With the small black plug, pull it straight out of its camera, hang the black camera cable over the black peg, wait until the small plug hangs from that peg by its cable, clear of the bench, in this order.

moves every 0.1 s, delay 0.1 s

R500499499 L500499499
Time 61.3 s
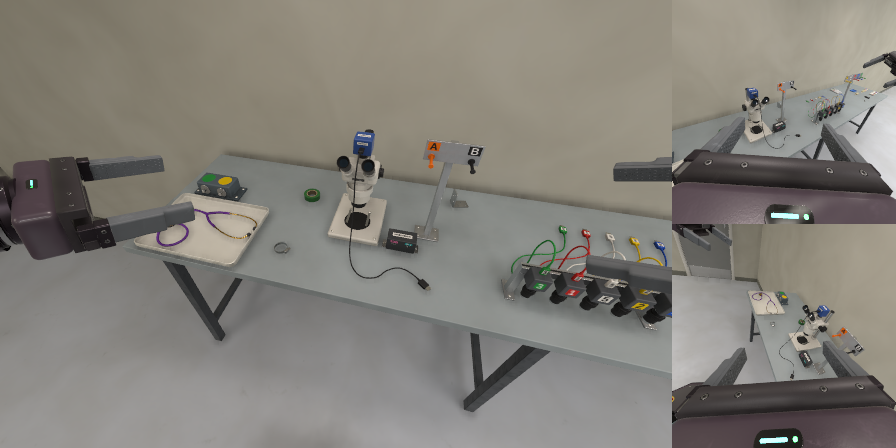C544 R569547301437545563553466578110e623563196 L453550318576523561562501422110e381592233

B501504500
B504515500
B508529499
B511541499
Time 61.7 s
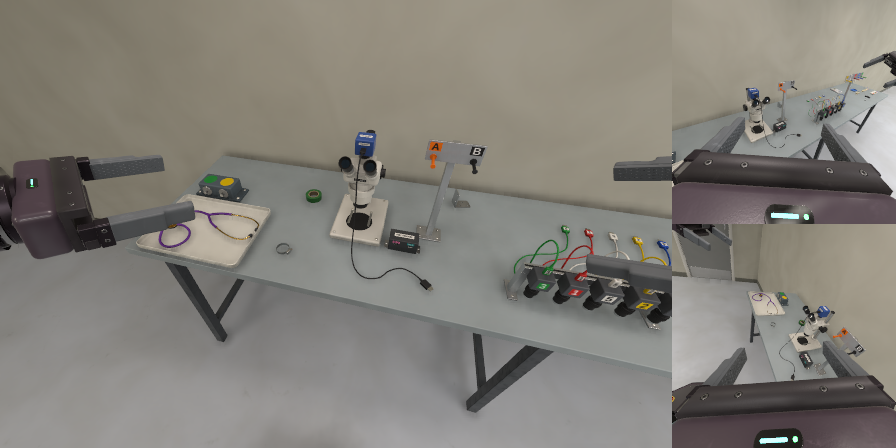C544 R569547302436544563553466578110e622563197 L452549318576523561562502422110e380592233

B513549500
R494499500 B513552500
B513551499
B512544499
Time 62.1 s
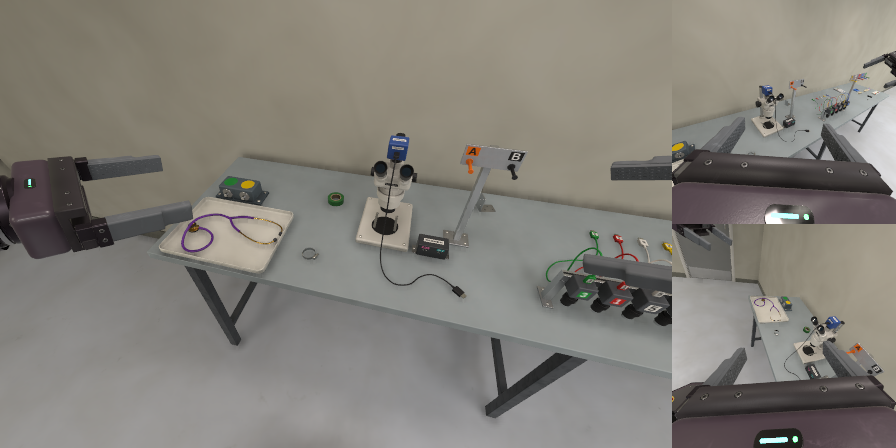C544 R569547302437545563553466578110e627563196 L453550318576523561562500422110e385592232

B509534499
L505499498 B506521500
hold
hold
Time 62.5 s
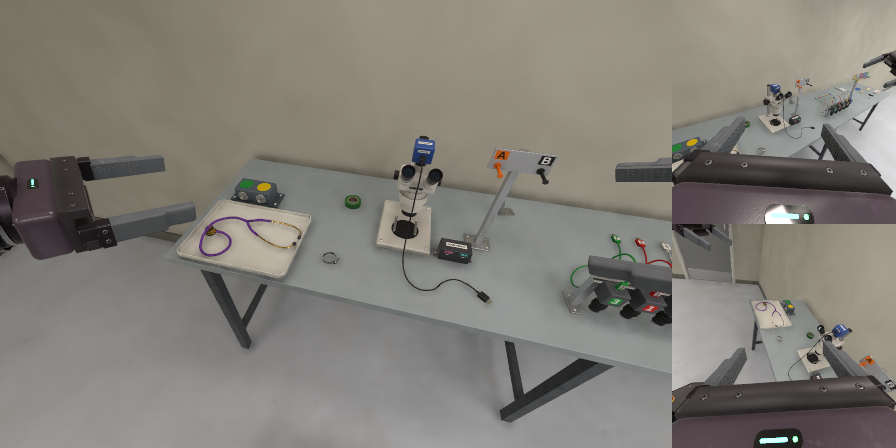C544 R570547301437545563553466578110e625563195 L454550318576523561562501422110e384592233

hold
hold
hold
hold
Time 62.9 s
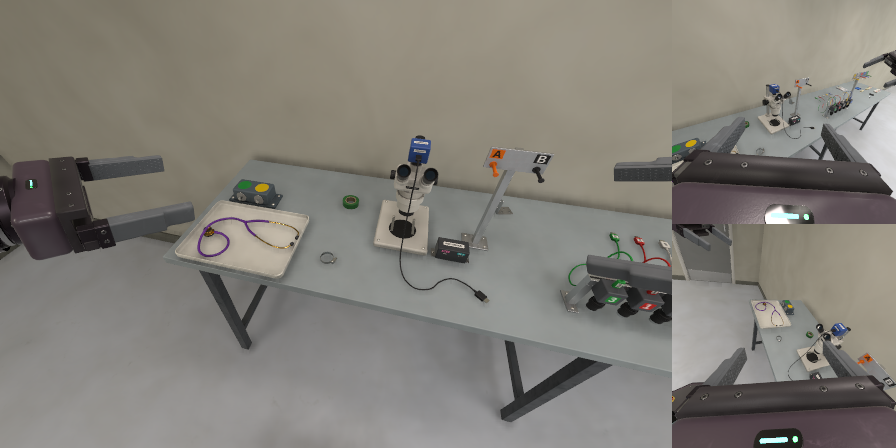C544 R569547302437545563553466578110e622563196 L453549318576523561562501422110e380592234

hold
hold
hold
R498503508498502500460
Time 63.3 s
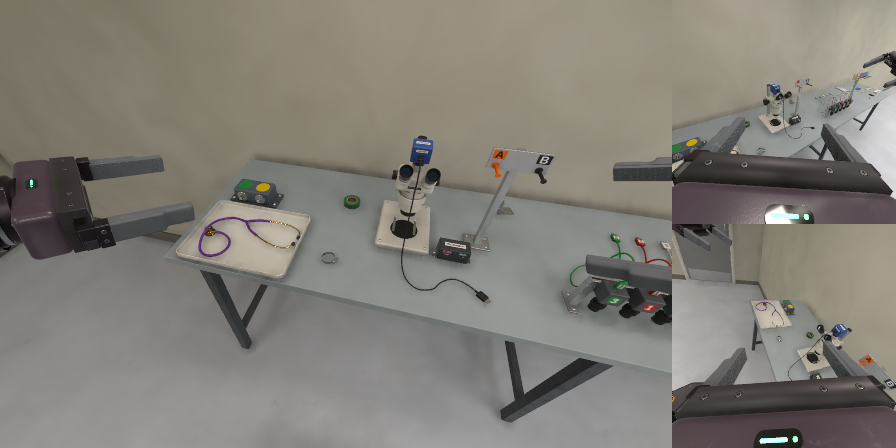C544 R569547301437545563553466578110e623563196 L453550318576523561562501422110e382592233

R493506520496505500460
R489510532495507501460
R487513541493509501500
R486514545492511501500
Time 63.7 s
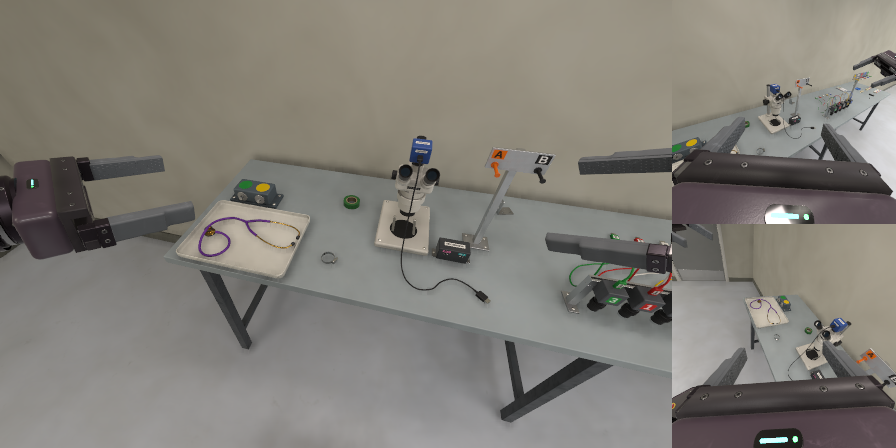C544 R565551315443550565561473575095e629556209 L453550318576523561562501422110e381592233

R486514545492513501460
R487514545493513500464
R488514546493513500500
R488515546492514501500
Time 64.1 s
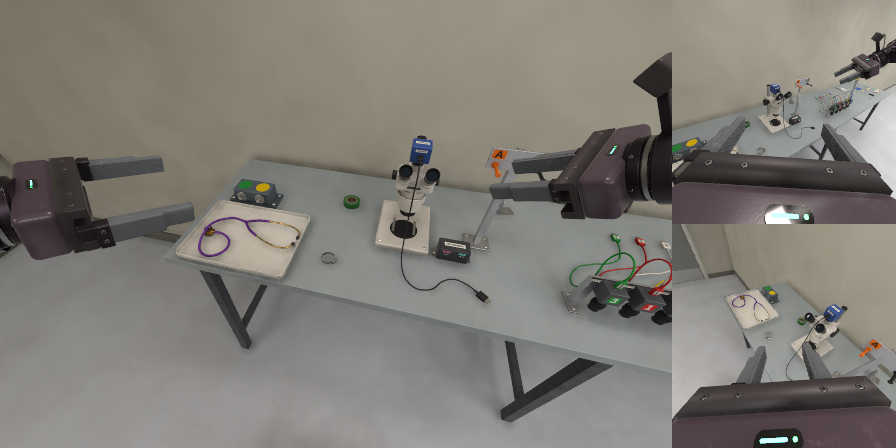C544 R560557333453557568572481566045e633550229 L453550318576523561562501422110e381592233

R489516546493515501500e489491560
R490516547493516501500e484490558
R491514546493517501500e480493556
R492515545494517501500
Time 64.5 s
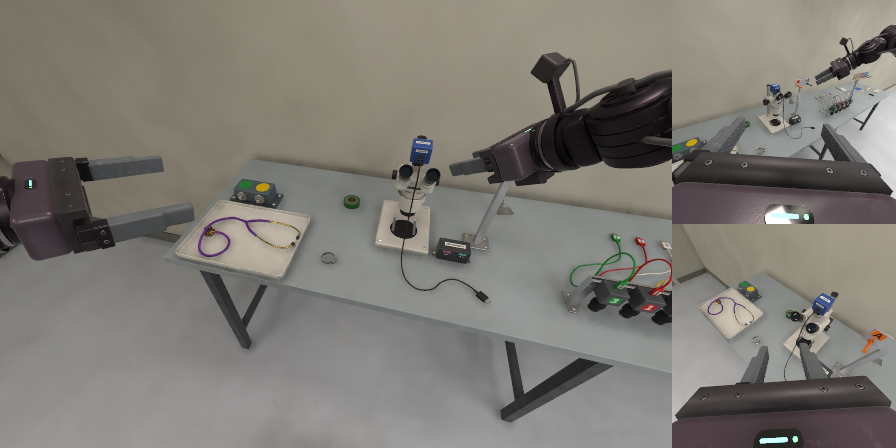C544 R555564354467564569586490550044e629546255 L453550318576523561562501422110e382592233

R493515543494517501500
R495514541495517502500
R497514540495518502500
R499514537496518501500
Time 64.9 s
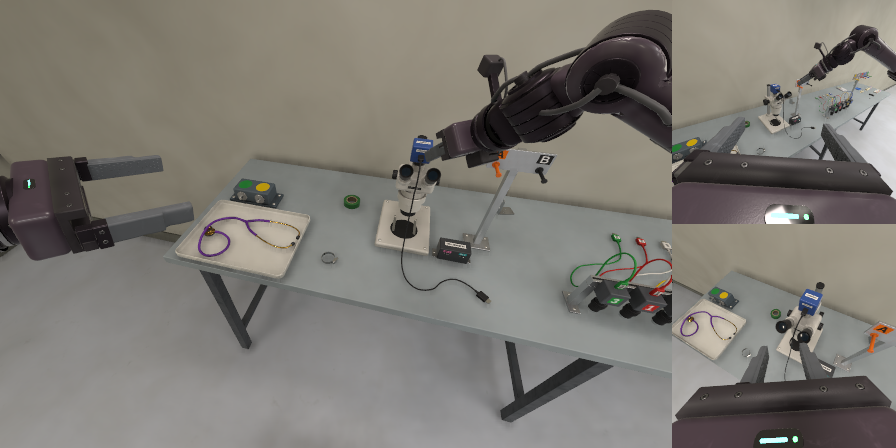C544 R552571374483570569596496528044e617544276 L453549317576523561562501422110e382592233

R499513535497517501500
R501513534497518501500
R503512532497518501500
R505511530498518501500
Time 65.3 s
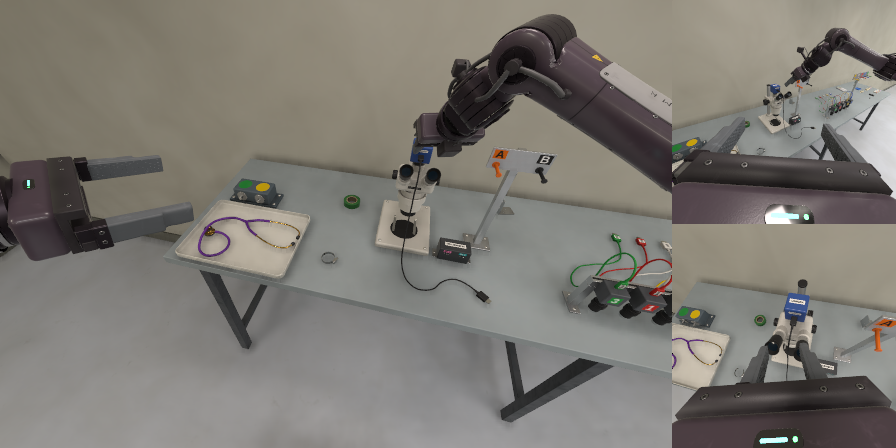C544 R551578390500574567600499501044e603543290 L453549317576523561562501422110e382592232

R506510527499518501500
R506508521499515501500
R505505515500511500500
R504502507 L501499498
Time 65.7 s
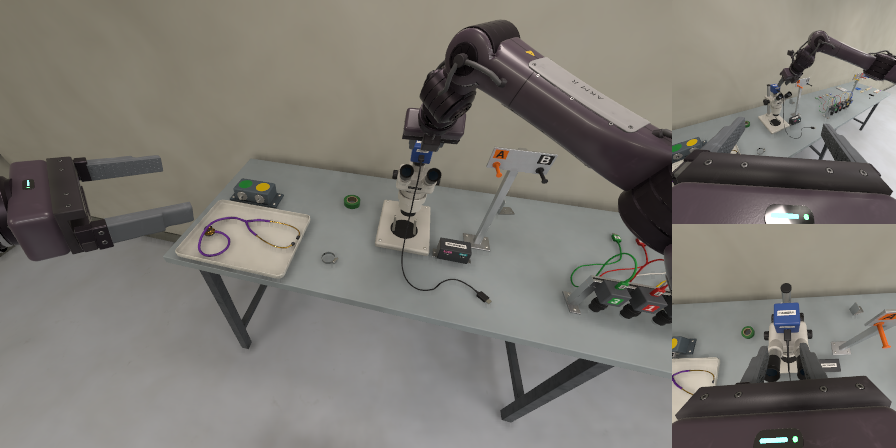C544 R553583401514576563597500478044e589541298 L453549317576523561562501422110e382592232

hold
hold
hold
hold
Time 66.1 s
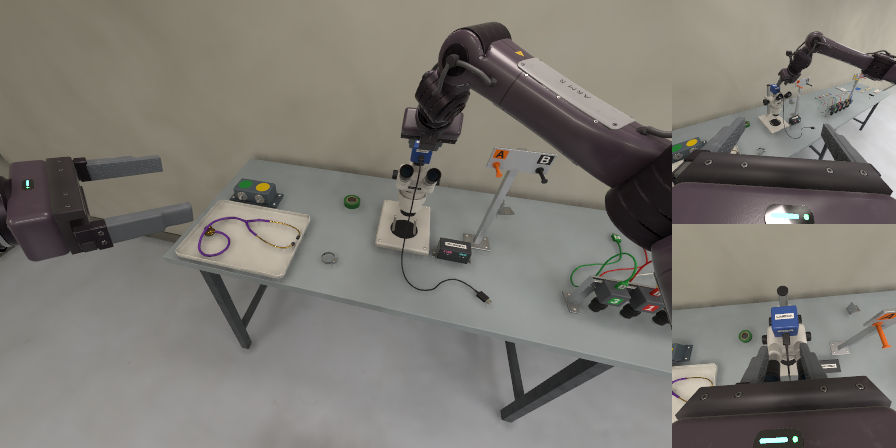C544 R554583402517576563597500475044e586541300 L453549317576523561562501422110e382592232

hold
hold
R501499498
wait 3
R503507502500501501488
